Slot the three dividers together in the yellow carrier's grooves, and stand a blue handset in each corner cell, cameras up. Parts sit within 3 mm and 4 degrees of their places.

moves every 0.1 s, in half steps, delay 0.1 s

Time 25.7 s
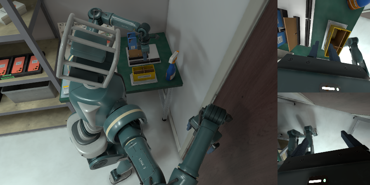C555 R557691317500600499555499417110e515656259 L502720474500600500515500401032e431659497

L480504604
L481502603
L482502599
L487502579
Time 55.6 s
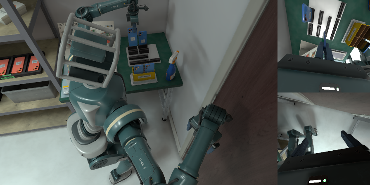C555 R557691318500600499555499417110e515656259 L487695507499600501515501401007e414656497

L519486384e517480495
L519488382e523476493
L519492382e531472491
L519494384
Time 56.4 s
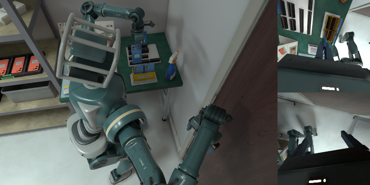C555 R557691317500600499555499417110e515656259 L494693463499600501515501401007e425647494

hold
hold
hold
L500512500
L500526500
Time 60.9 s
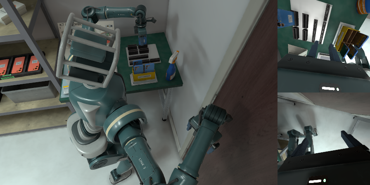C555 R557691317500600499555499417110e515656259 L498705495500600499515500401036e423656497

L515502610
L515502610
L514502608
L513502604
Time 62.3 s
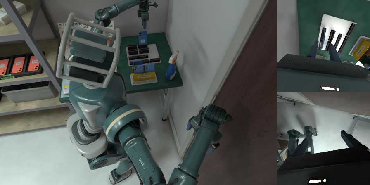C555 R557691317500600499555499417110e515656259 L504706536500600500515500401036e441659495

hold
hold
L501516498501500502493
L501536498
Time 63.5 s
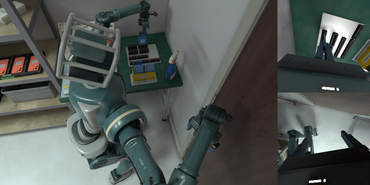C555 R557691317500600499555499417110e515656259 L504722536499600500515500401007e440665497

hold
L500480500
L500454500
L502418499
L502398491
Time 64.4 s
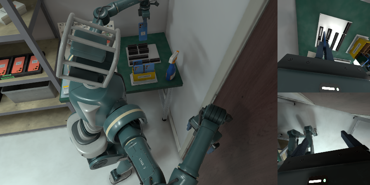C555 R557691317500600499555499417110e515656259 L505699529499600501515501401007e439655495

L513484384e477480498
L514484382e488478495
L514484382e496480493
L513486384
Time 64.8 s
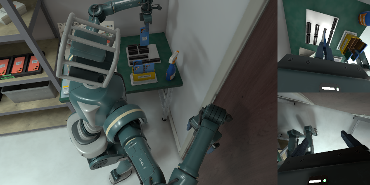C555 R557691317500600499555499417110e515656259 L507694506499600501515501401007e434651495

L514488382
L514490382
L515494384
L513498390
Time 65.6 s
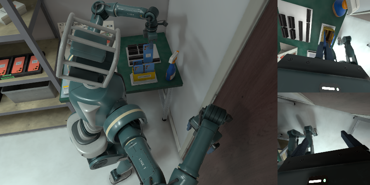C555 R557691317500600499555499417110e515656259 L512693464499600501515501401007e442645490

hold
hold
hold
L499512502
L499526502500498500500
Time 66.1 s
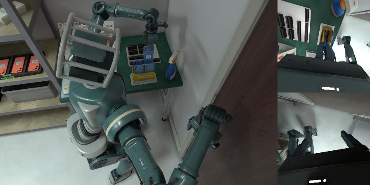C555 R557691317500600499555499417110e515656259 L512694463499600500515501401007e442645490

L498536501
L500542500
L500554500
L500566500
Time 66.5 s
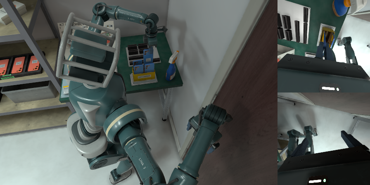C555 R557691317500600499555499417110e515656259 L512702463499600501516501401007e442648491

L499570498
L500566500
L500552500
L500536500e502508501
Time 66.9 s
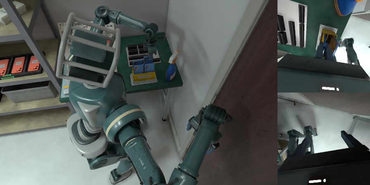C555 R557691317500600499555499417110e515656259 L512717463499600500515501401007e443654493

L500522500
L500516500
hold
hold
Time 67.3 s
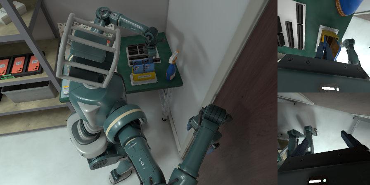C555 R557691317500600499555499417110e515656259 L512721463499600500516501401007e444655493

hold
hold
L500502500500500500520
hold
L500500500
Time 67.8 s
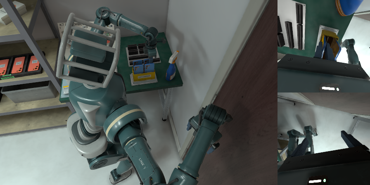C555 R557691317500600499555499417110e515656259 L512722463499600500516501401015e444655493

hold
hold
hold
hold
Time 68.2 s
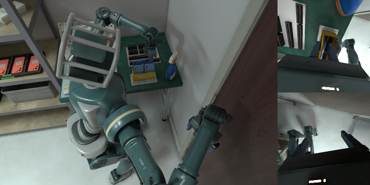C555 R557691317500600499555499417110e515656259 L512722463499600500516501401027e444655493

L500482500
L499462498
L499434498
L497416497500500500533
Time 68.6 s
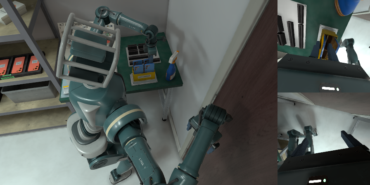C555 R557691317500600499555499417110e515656259 L512716463499600500515501401027e443654493

L492408486
L486414473499500498500
L485432471e490466488
L488454479
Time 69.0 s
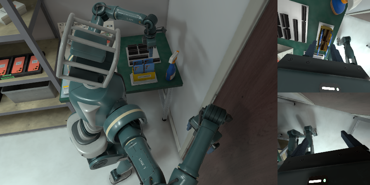C555 R557691317500600499555499417110e515656259 L510698459500600500516500401052e441647491

L494478487
hold
hold
hold
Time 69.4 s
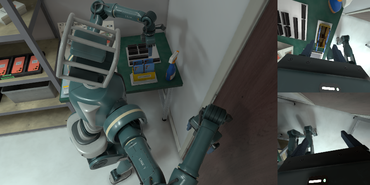C555 R557691317500600499555499417110e515656259 L509694457500600500516500401060e441644490

hold
hold
hold
hold
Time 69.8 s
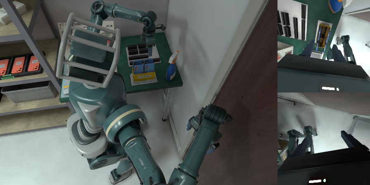C555 R557691317500600499555499417110e515656259 L509694457500600500516500401060e441644490

hold
hold
hold
hold
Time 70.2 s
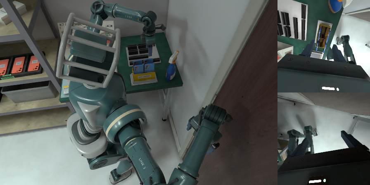C555 R557691317500600499555499417110e515656259 L509694457500600500516500401060e441644490

done
